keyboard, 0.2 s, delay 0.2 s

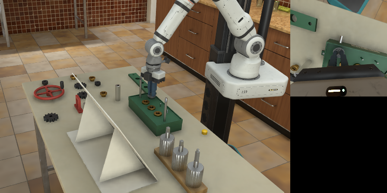R 58 700 1370, 0 100 0, 73 0 -68, 11. Base. Camera 776, 2 47 89, 100 -4 0

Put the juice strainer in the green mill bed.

> f4 x10
